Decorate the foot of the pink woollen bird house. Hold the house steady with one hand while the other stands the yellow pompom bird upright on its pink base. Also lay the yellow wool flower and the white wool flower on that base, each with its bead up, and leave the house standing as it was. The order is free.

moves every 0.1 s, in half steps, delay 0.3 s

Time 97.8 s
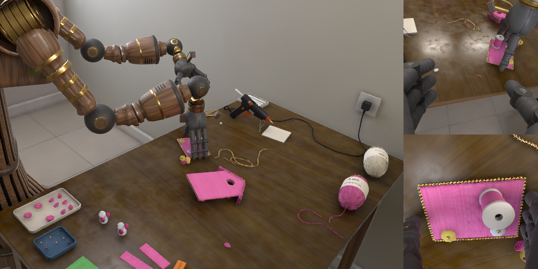C532 R513703551500600501535501406126t500424645i523574647m500574647r477574647e435667521 L512677610543547423416490447090t500554645i523447647m500447647r477447647e404652634

R488498524501506502500
R487500522500506500500
R485500523500506500500
R485498523500506500500
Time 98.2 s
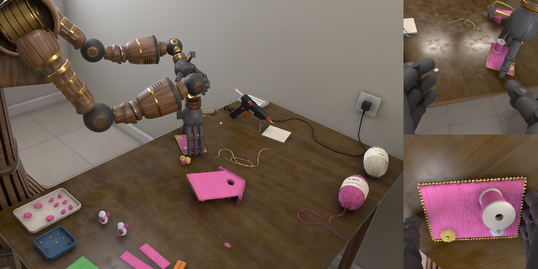C532 R510703556500600501531501405126t500424645i523574646m500574647r477574647e433668525 L512677610543547423416490447090t500554645i523447647m500447647r477447647e404652634

R487500522500506500500
R490500519
R491498514500504500500
R492500512
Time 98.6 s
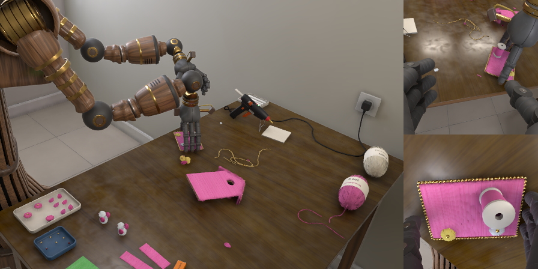C532 R508703560500600501528501404126t500424645i523574646m500574646r477574647e431669529 L512677610543547423416490447090t500554645i523447647m500447647r477447647e403652634

R495500509
R496500506
R497498503500502500500
R499498498i500499501
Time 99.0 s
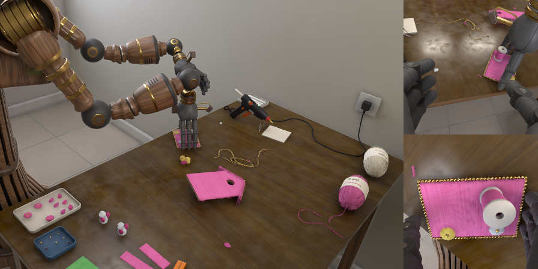C532 R505703564500600501524501403126t500424645i523575646m500574646r477574647e430669532 L512677610543547423416490447090t500554645i523447647m500447647r477447647e403652634

R502496493
R502488493
R500478496501500497500
R492466497504500488500
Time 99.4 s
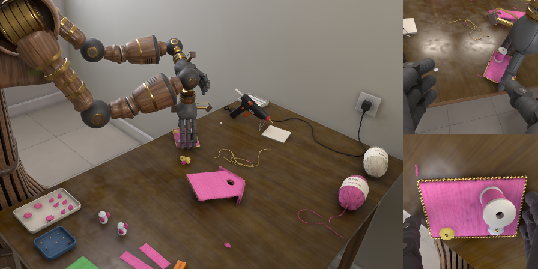C532 R505703565500600501523501403126t500424645i523575646m500574646r477574647e429669533 L512677610543547423416490447090t500554645i523447647m500447647r477447647e404652634

R486464497506500478500
R488476498504500483500
R495490498502500493500
hold
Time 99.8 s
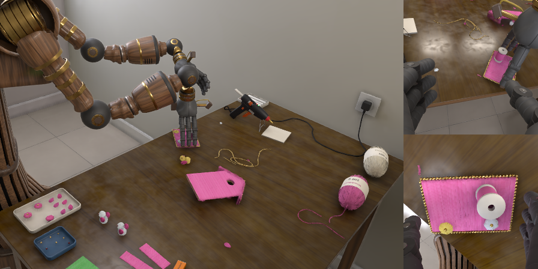C532 R505699564504600502523501403126t500424645i523574647m500574646r477574647e428670531 L512677610543547423416490447090t500554645i523447647m500447647r477447647e403652634

hold
R495496487502502493500t500501500
R487488468502504488500t500504501i500498500m500498501r500498501
R491482450504502488500t500502500m500498500r500498500
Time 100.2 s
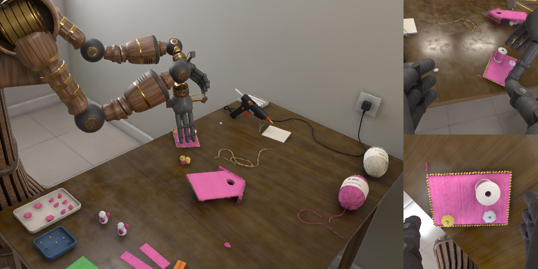C532 R503695564512599504524501403126t500424645i523574647m500574646r477574647e425672530 L512676610543547423416490447090t500554645i523447647m500447647r477447647e404652634

R505480436503500490500t500503501m500498501r500498501
R527482427503498501500t500507502i500497501m500496501r500496501
R546480420500494511500t500499499i500500499m500500499r500500499
R555478416498492516500m500501499r500501499
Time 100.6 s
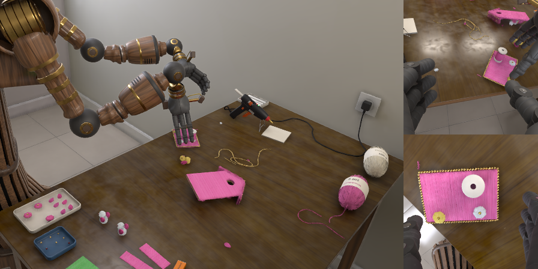C532 R502693558519598505522501402126t500427646i523572647m500573647r477572647e422674522 L512676610543547423416490447090t500554645i523447647m500447647r477447647e404652634

R557480415498492518500m500502499
R553482412498492518500
R552486408498492516500i500501500
R550490409498492516500
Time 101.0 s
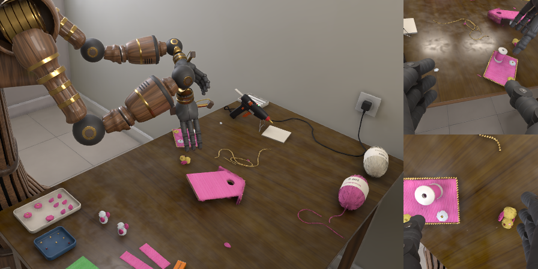C532 R510689540513599506526502403124t500429646i523571647m500571647r477571647e432667504 L512677610543547423416490447090t500554645i523447647m500447647r477447647e404652634

R546494409498492516500
R540500411497492514500
R534504413499492513500
R529504422498492512500
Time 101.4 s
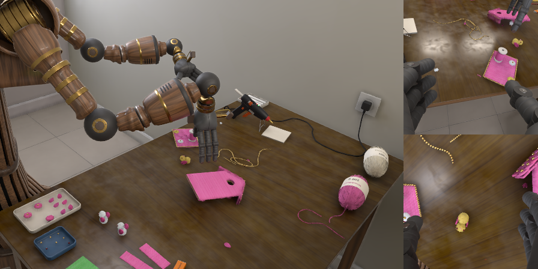C532 R522686521500600505531505405126t500427645i523572646m500572647r477572647e444655495 L512676610543547423416490447090t500554645i523447647m500447647r477447647e403652634

R527504427498494512500
R524506435497494510500
R520508442497494510500
R512516454497496508500
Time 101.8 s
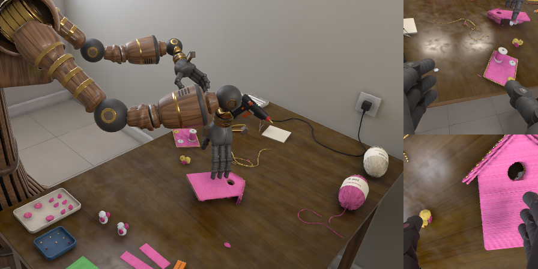C532 R529687502488599504536508407126t500427645i523572646m500572647r477572647e452645492 L512677610543547423416490447090t500554645i523447647m500447647r477447647e403652634

R506526467498498505500
R502532482
R498530494
R496524500
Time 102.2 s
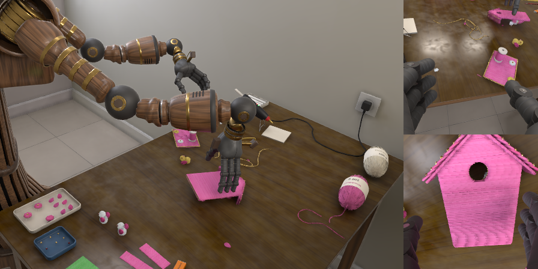C532 R533689489480598503539511408126t500427645i523572646m500572647r477572647e459635494 L512677610543547423416490447090t500554645i523447647m500447647r477447647e403652634

R496518501
hold
R498502501
hold
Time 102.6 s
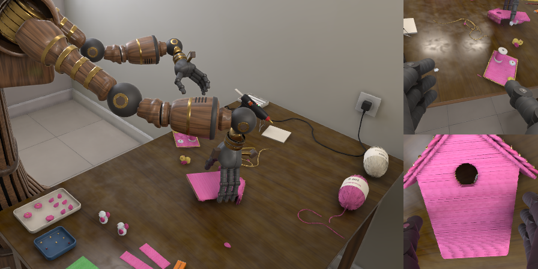C532 R533696487479598502539510409126t500427645i523572646m500572647r477572647e460634495 L512677610543547423416490447090t500554645i523447647m500447647r477447647e404652634

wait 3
Rt500508500i500491500m500491500r500491500
Rt500512500i500488500m500488500r500488500
Rt500511500i500488500m500489500r500488500
Rt500508500i500496500m500496500r500496500
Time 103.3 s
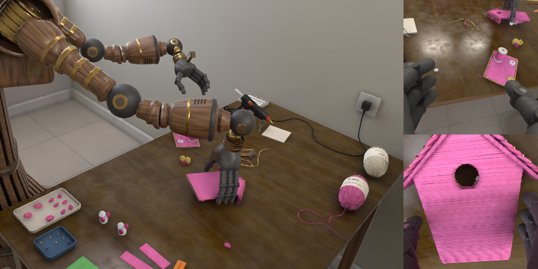C532 R533697487479598502539510409126t500427645i523572646m500572647r477572647e459635495 L512677610543547423416490447090t500554645i523447647m500447647r477447647e404652634

Rt500499501i500500501m500500501r500501500
Rt500503502i500499501m500499501r500499501
hold
Rt500506501i500496500m500496500r500496500
Rt500505501i500496500r500496500
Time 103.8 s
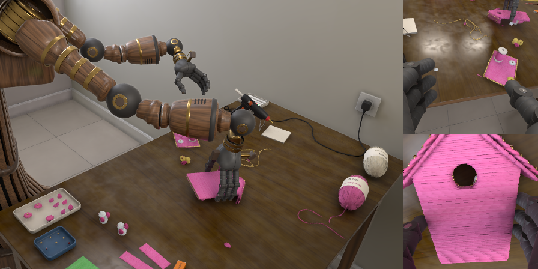C532 R533697487479598502539510409110t500434645i523562647m500562647r477562646e459635495 L512677610543547423416490447090t500554645i523447647m500447647r477447647e403652634

Ri500496500m500496500
Rt500505501
Rt500506501r500497501
Ri500497500m500497500
R500494500499500498500
R501486502500500496500
R499478503503500492500
R499468503504500488500t500505501i500496501m500496501r500496500
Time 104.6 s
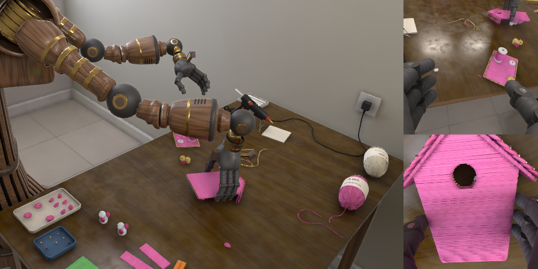C532 R533697487480598502539510409106t500436646i523560647m500560647r477560647e459635495 L512677610543547423416490447090t500554645i523447647m500447647r477447647e403652634

R500458504504502483500
R497450510507502480500
R493446516508504477500
R489444526510504472500t500506500i500497500m500497500
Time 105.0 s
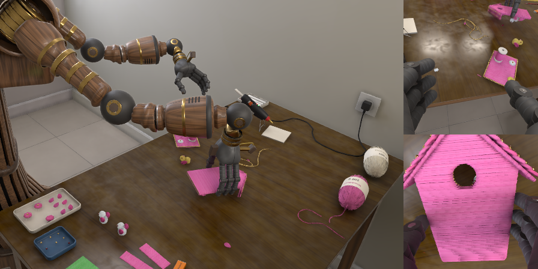C532 R533692488487599504540509409105t500436646i523559647m500559647r477559647e456638491 L512677610543547423416490447090t500554645i523447647m500447647r477447647e404652634

R484450534511504468500
R480462542512504465500
R475474551512504465500
R472486559512504465500
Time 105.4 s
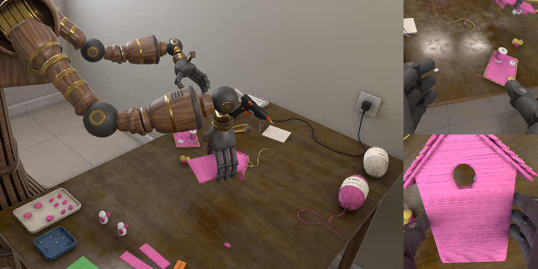C532 R532680492507599510539506408103t500437646i523558647m500558647r477558647e447642479 L512677610543547423416490447090t500554645i523447647m500447647r477447647e404652634

R469492564514504464500t500506500i500496500m500496500r500496500
R468494565513504463500
R468494565513504463500
R466494567514504464500
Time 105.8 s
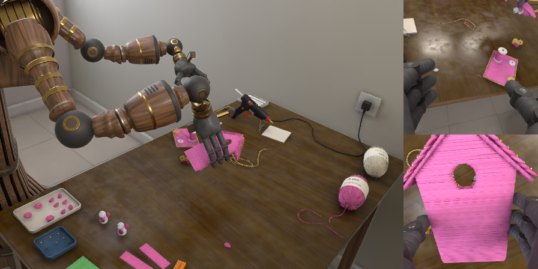C532 R527675504533593516537503407102t500438645i523558647m500558647r477558647e433642463 L512677610543547423416490447090t500554645i523447647m500447647r477447647e404652634

R466496567512504465500t500504501r500498500
R468496566512504465500t500502501i500498500m500498500r500499500
R468496566512504465500i500499500m500499500
R468496566512502465500t500501500
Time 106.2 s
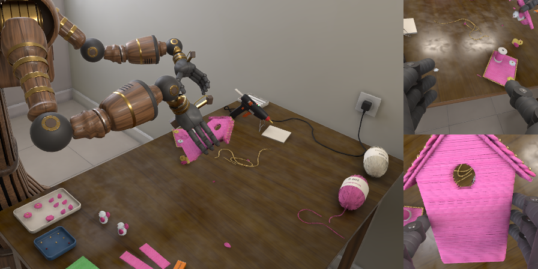C532 R520674519557579522535501406100t500439645i523557646m500557647r477556647e422638452 L512676610543547423416490447090t500554645i523447647m500447647r477447647e404652634

R469494568511502468500t500501500
R467494569508504471500
R469496568507504474500r500500501
R470496566509504473500t500501500
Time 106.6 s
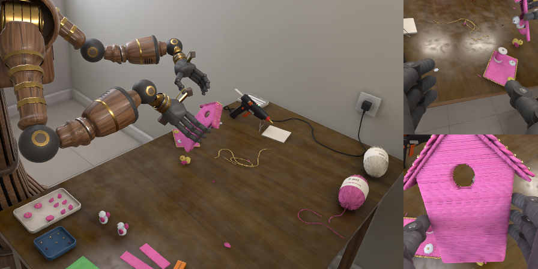C532 R514673534576559527533501406100t500438645i523556646m500556646r477556647e411651457 L512677610543547423416490447090t500554645i523447647m500447647r477447647e404652634

R473496562508504471500
R473500558509504468500r500500499
R476502555512504465500r500500499
R481504544512504465500m500500501
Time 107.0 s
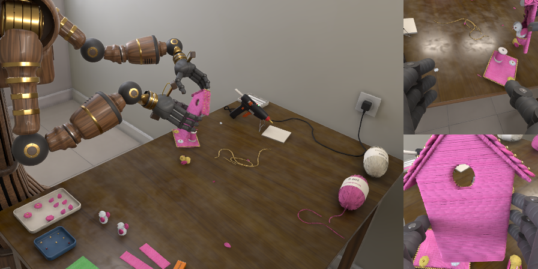C532 R508672548587541527530500405101t500438645i523556646m500556646r477557647e394673480 L512677610543547423416490447090t500554645i523447647m500447647r477447647e404652634

R488506535510504466500t500500501
R492518529509502473500i500500501
R493528526506502483500
R496530517t500501500m500500499
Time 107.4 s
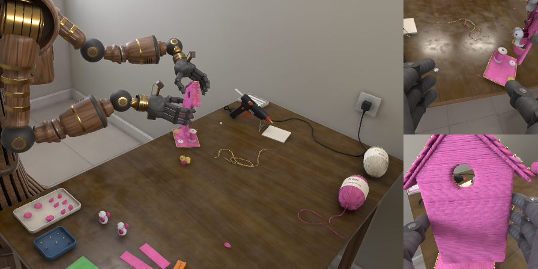C532 R503672559595516526526500404101t500438645i523556646m500557647r477557646e374681505 L512676610543547423416490447090t500554645i523447647m500447647r477447647e404652634

R498528507t500504500i500498500m500498499r500498500
R500522500t500506501i500497500m500497500r500497501
R499516498
Ri500497500m500496501r500497501
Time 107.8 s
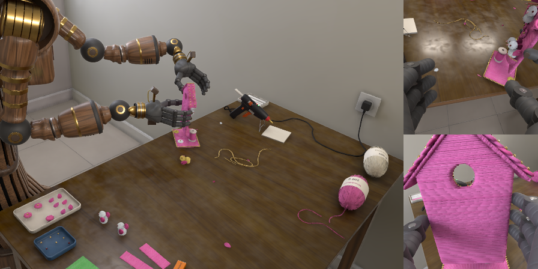C532 R502677564597504525525500403102t500437645i523557647m500557647r477557646e367681516 L512677610543547423416490447090t500554645i523447647m500447647r477447647e404652634

R500502500t500504500m500497500r500497500
hold
Rt500503500i500498500m500498500r500498500
Rr500499500
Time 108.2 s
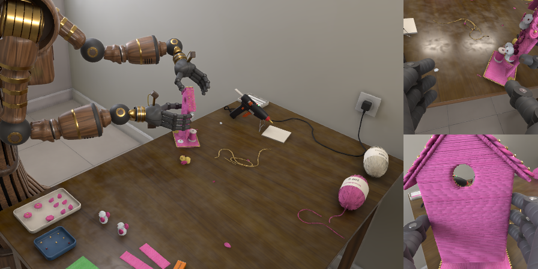C532 R502680564597504525525500403100t500438645i523556647m500556647r477556647e367681515 L512677610543547423416490447090t500554645i523447647m500447647r477447647e403652634

Rt500502500i500499500m500499500
R499496498
hold
hold
R500500500t500501501 L499498498t500498500i500501500m500501500r500501500
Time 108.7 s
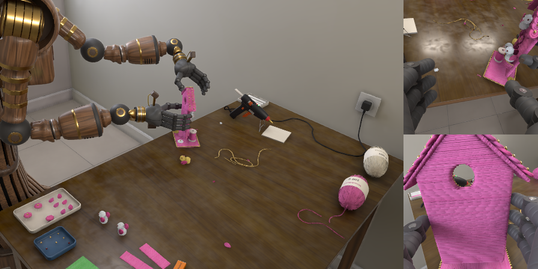C532 R503680564597505525525500403099t500438645i523556647m500555647r477555647e367681515 L512677610543547423416490447090t500554645i523447647m500447647r477447647e403652634

R500506500 L493496488494506496500t500489500i500509500m500509500r500509500
R502512499 L488492475487514490500t500487500i500512500m500512500r500512500
R504518499501502497500r500500499 L484490465481520486500t500490500i500512500m500512500r500512500
R506520500t500502500r500501500 L485488461480522482500t500494500i500512500m500512500r500512500
R509514501499502498500r500500501 L484490459478522483500t500496500i500505500m500505500r500505500
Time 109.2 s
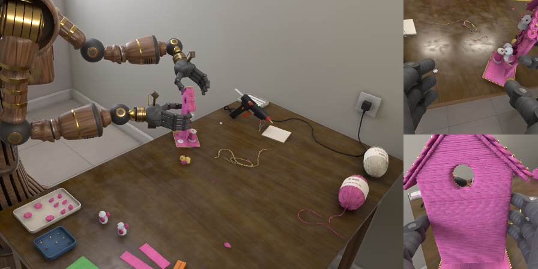C532 R503680563597505525525500403100t500438645i523555647m500555647r477555647e367681515 L511676609543545422415490448085t500552645i523449647m500449647r477449647e403653634

R509508501500502500500 L481488458478522483500t500496500i500505500m500505500r500505500
R509504501r500499500 L483488462481520484500t500496500i500503500m500503500
R506502500500502500500 L485488467483518485500t500496500
R504500499 L487492473487514490500t500499500i500501500m500501500r500501500
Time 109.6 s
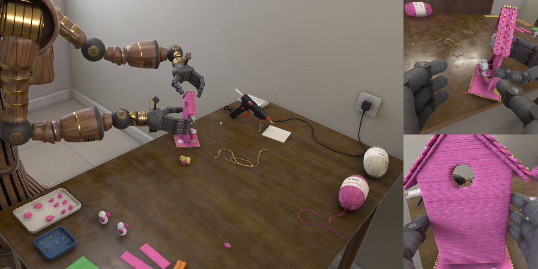C532 R504684563597503524524500403100t500438645i523555647m500555647r477556646e369681516 L508674601534528410407494463062t500542645i523463647m500463647r477463647e405651634

R502500499 L492494480491510493500t500495499i500503500m500503500r500503500
R502502499 L496496489494506496500t500497500i500501500m500501500r500501500
Lt500496500i500502500m500502500r500502500
R500502500 Lt500499500i500499500m500499500r500499500
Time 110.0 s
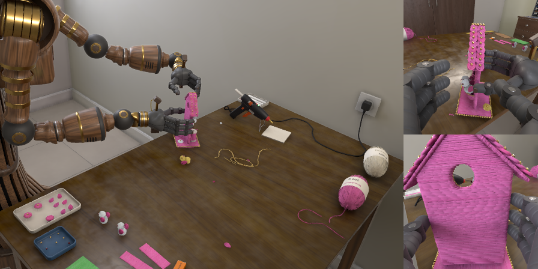C532 R506685563597503523523500403100t500438645i523555647m500555646r477556647e370681516 L504671593524513404403501476056t500539645i523465647m500465647r477465647e407648634

hold
Li500499500m500499500r500499500
hold
hold
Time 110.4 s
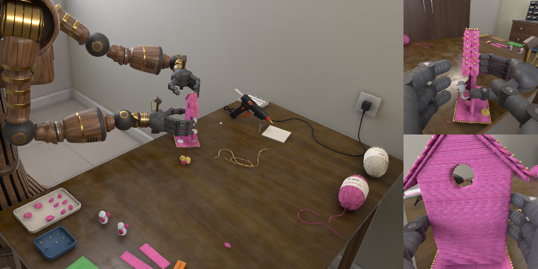C532 R506685563597503522523500403100t500438645i523555647m500555646r477556647e370681516 L504671592521510403402502479051t500535645i523467647m500467647r477467647e409646634

Rt500501500i500499500m500499500 L502500488500502500500
R498500501501500497500t500501500i500500501m500500501 L503500475500504500500
Rt500498500i500502500m500502500r500502500 L505498468500504500500
Rt500497500i500503500m500503500r500503500 L505498468500504500500
R497500499499500498500t500496500i500503500m500503500r500504500 L504500473500504500500
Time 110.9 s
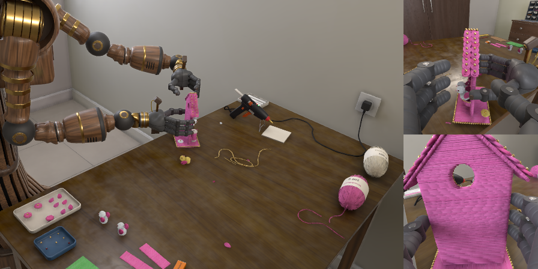C532 R506686563597503522522500403100t500438645i523555647m500555646r477556647e370681516 L504671590520510403402502480052t500535645i523466647m500466647r477466647e409645634

L504500477
Rt500501500i500502500m500503500r500502500 L503498481500502500500
Rt500503500 L501500487
Rr500501500
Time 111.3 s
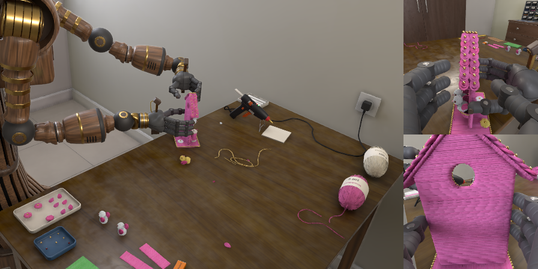C532 R506686563597502522522500403105t500435645i523558647m500558647r477558647e370681516 L505671584518510402402502482052t500535645i523466647m500466647r477466647e413640632

L499500498
Rt500503501
hold
Rt500504501i500499500m500499500 Lt500496500i500504500m500504500r500504500
Rr500499500 Lt500488500i500512500m500512500r500512500
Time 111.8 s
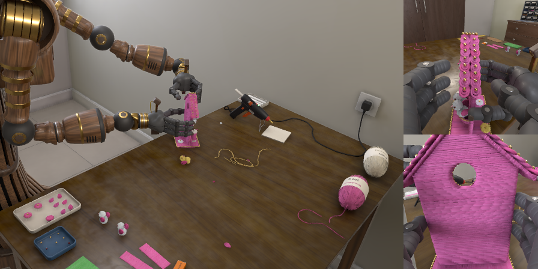C532 R506686563597501522522500403108t500435644i523561647m500561647r477561646e370681516 L505671582517510402401502483052t500535645i523466647m500466647r477466647e414638631

Rt500504501 Lt500488500i500512500m500512500r500512500
Rt500504501 L497500499t500498500i500501500m500501500r500501500
Rt500504501 Lt500497500i500501500m500501500r500501500
Rt500504501i500498500m500498500 Lt500499500i500501500m500501500r500501500
Rt500504501 Lt500496499i500503499r500503499
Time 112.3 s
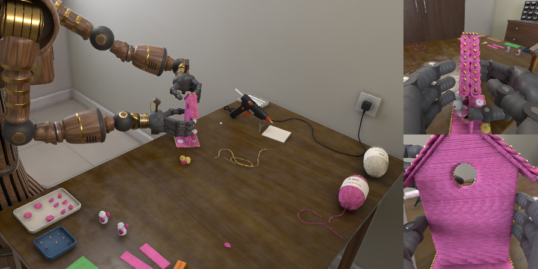C532 R506686563597501522522500403108t500436645i523561647m500561647r477561646e370681516 L505671582517510402401502483035t500528645i523475647m500475647r477475647e414638631

hold
Ri500498500r500498500 Lt500497500i500503500m500503500r500503500
Rt500504500 Lt500499500i500501500m500501500r500501500
Ri500498500 Lt500499500m500501500
Rr500499501 Lt500499500i500501500m500502500r500501500
